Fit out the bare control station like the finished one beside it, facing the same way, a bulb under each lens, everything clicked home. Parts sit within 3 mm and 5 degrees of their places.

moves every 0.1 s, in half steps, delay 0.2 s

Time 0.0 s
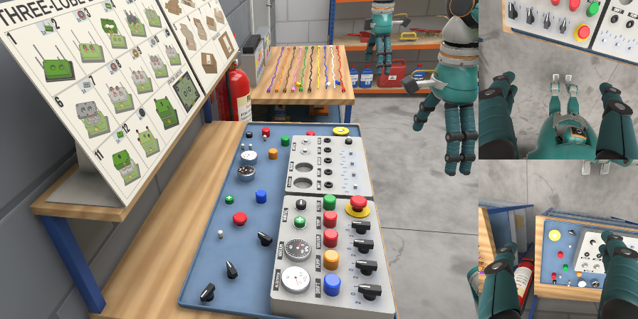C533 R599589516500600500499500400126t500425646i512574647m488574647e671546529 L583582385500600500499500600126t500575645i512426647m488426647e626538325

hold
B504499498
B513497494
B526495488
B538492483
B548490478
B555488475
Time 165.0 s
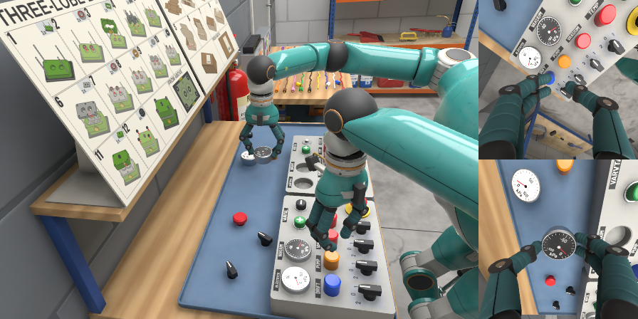C533 R508627459498600500600502492048t500467646i512532646m488532647e564578508 L534611360499600500589501546021t500520645i512482647m488481647e582563302

R553500487501400495500
R554500484499400494500
R552500485498402492500e505498513
R551500488499402494500
R548500487497400495500
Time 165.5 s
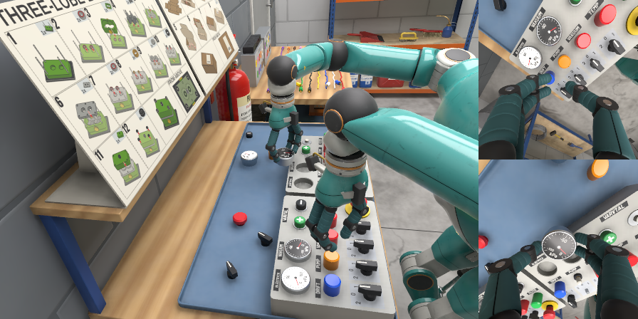C533 R523627454502600501564498577048t500467646i512532646m488532647e566579513 L534611359499600500589501546021t500520645i512482647m488481647e582563302

R539500488496402493500
R532500490496408493500
R522500494495430496500
R512500497495454496500
R504504500498476497500
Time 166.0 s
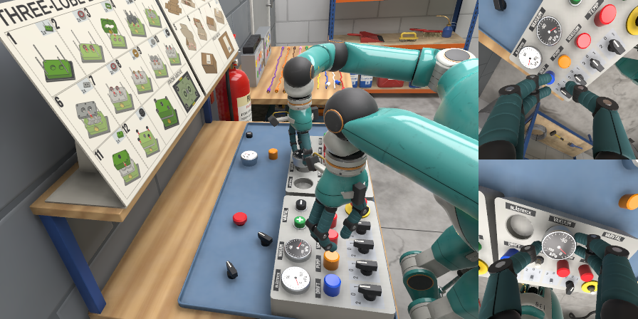C533 R534627451506600502479500598048t500467646i512532646m488532647e566580515 L534611359499600500589501546021t500520645i512482647m488481647e582563302

R502508499
R499508498
R499506498
R500504500
hold
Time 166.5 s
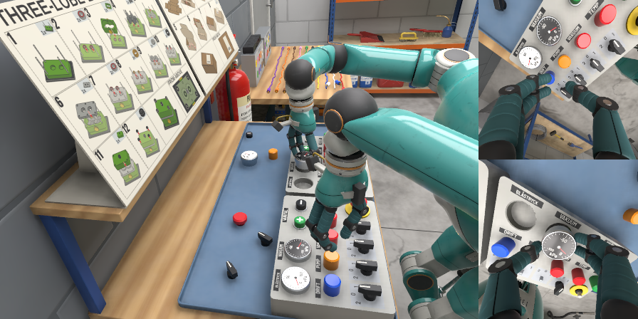C533 R535629451508600501465501594048t500467646i512532646m488532647e566582515 L534611359499600500589501546021t500520645i512482647m488481647e582563302

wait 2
R500502500
R502504499503502501500
R502512499
R500518500500500500500
R500522500
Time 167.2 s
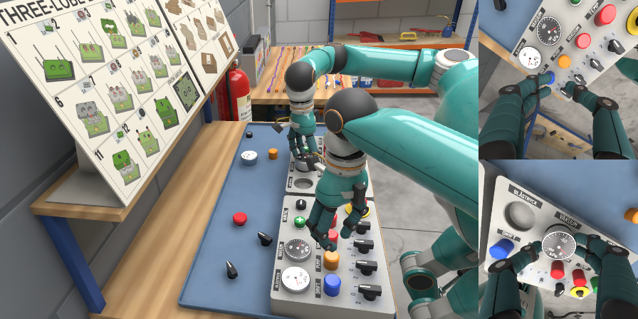C533 R536630451507600502465500594048t500467646i512532646m488532647e566582515 L534611360499600500589501546021t500520645i512482647m488481647e582563302

R500518500
hold
R500502500
hold
hold
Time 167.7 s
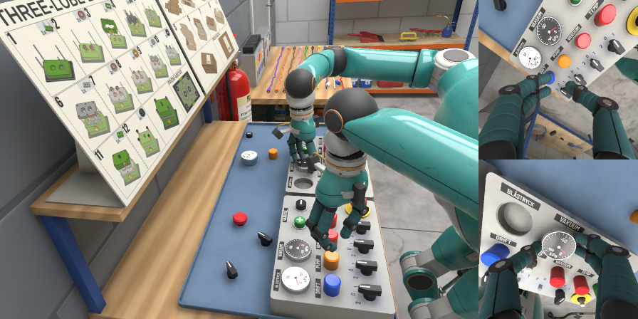C533 R536634451507600502465501594048t500467646i512532646m488532647e566584515 L534611359499600500589501546021t500520645i512482647m488481647e582563302

Rt500507499i500494499m500494499
Rt500501500i500500501m500499500
Rt500498500i500502500m500502500
R500496500t500498500i500503500m500503500
R498486501t500497500i500504500m500504500
R498476504t500495500i500506500m500506500
R497480514499500503500i500504500m500504500
R493488523499500505500i500503500
R491494531498500508500
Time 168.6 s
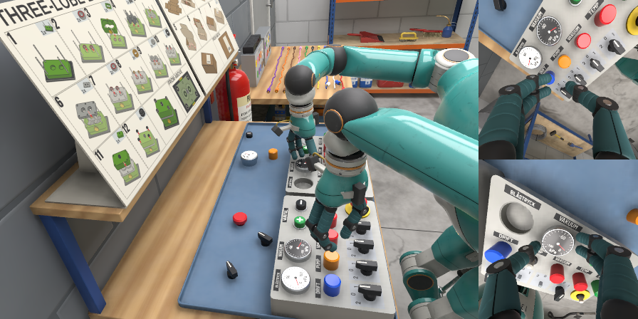C533 R535631451507600502465501594056t500463646i512536647m488536647e566583515 L534611359499600500589501546021t500520645i512482647m488481647e582563302

R489498532498500508500
R490500529497500507500
R493500523499500505500
R497504514
R498508504500500500500
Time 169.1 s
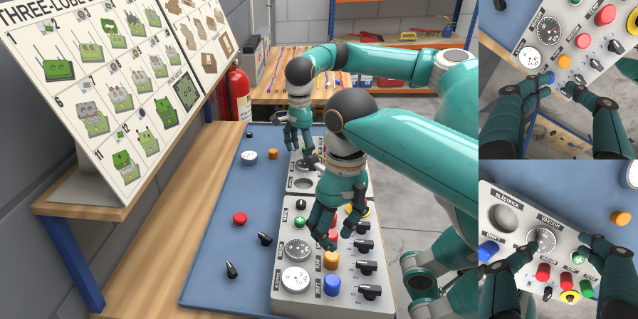C533 R533630459501600500465500594062t500460646i512539647m488539647e570582523 L534611360499600500589501546021t500520645i512482647m488481647e582563302

R499512498
R499514498
R500518500
R501524502
R499528503
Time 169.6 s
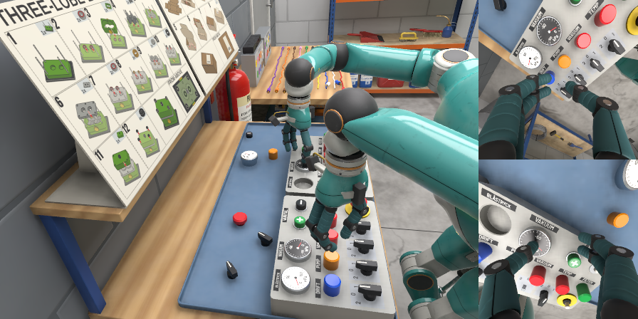C533 R532631460500600500465500594061t500460646i512539647m488539647e571583524 L534611359499600500589501546021t500520645i512482647m488481647e582563302

R499530503
R499530503
hold
hold
R499508503t500498502
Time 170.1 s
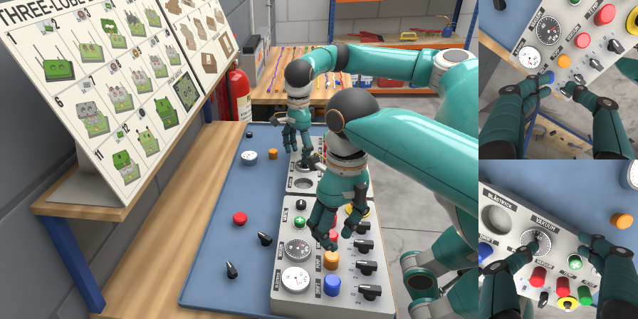C533 R532632460500600497465503594060t500461644i512539647m488539647e571584525 L535611360499600500589501546021t500520645i512482647m488481647e582563302

R499490503t500503502i500496500m500496500
R496482509508502502500t500512501i500488500m500488500
R489482521504504502500i500488500
R474492553502510503500t500513499i500488500m500487499
R457500584502518503500t500504499i500497499m500497499
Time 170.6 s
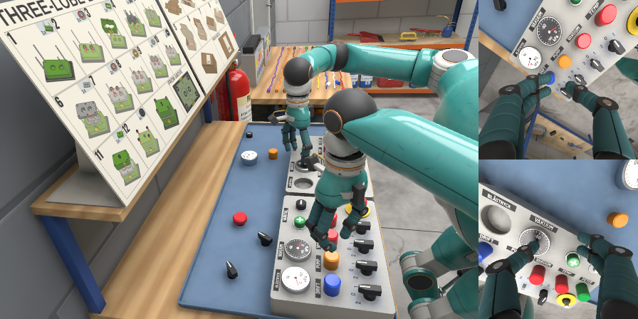C533 R532630461500600499466501594055t500463646i512535647m488535647e571583525 L534611359499600500589500546021t500520645i512482647m488481647e582563302

R446506600502528503500t500508498i500495499m500494499
R443510607502536503500t500502500i500499500m500499500
R442516609500542504500t500506498i500495499m500495499
R442522609499546505500t500500501i500498501m500498501e520502525
R442526609500546507500t500503500i500498500m500497500
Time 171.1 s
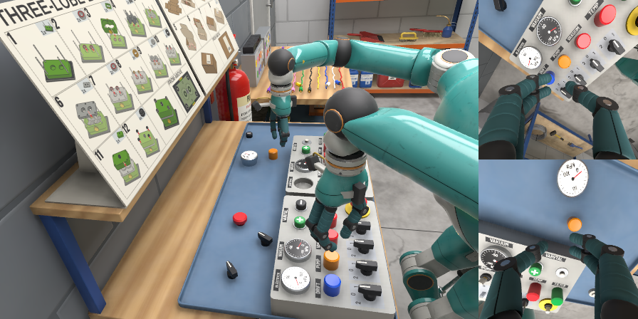C533 R520630484498600501486499599031t500477645i512525646m488524646e576583533 L534611360499600500589501546021t500520645i512482647m488481647e582563302

R441526608500542507500t500498501i500501501m500501501
R443524607500536504500i500500501m500501500
R445518603500528504500i500500501m500501500
R457512580500518504500i500499500
R473506551502510503500
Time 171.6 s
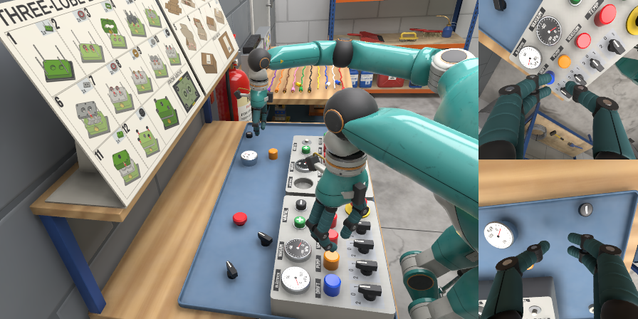C533 R504637514494600502527500596028t500478645i512523647m488522647e579585536 L534611360499600500589501546021t500520645i512482647m488481647e582563302

R485500525501504502500
R494500506
hold
R501500497501500502500
hold
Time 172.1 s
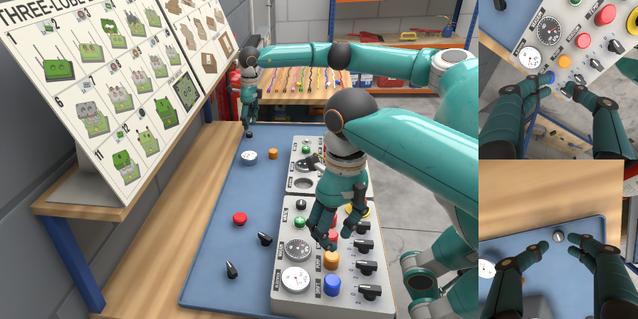C533 R497639528492600502536501593029t500477645i512522647m488523647e576586533 L534611359499600500589501546021t500520645i512482647m488481647e582563302

hold
hold
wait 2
R497500499
hold
hold
